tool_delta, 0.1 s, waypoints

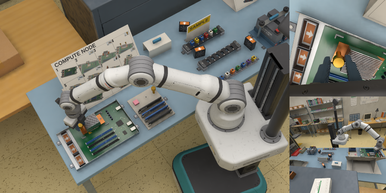R -401 1486 796, 0 100 -1, 51 0 86, 29. Base. Camera 1558, -5 84 54, 100 6 0

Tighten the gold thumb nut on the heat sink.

R499501499500500470500 B501500500
